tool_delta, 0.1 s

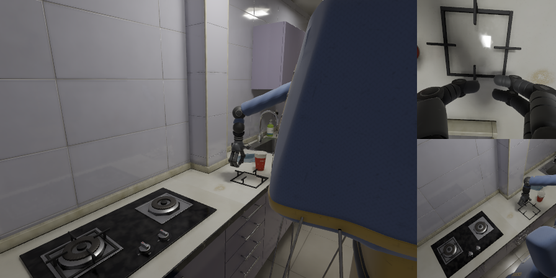R 192 550 1430, 0 100 0, -62 0 -79, 24, tips 0 -24 159, 15 22 160, -15 22 160. Base. Camera 637, 0 25 97, 100 1 0

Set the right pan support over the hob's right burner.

R506470500501500500501t500500500i500500500m500500500 B500500500
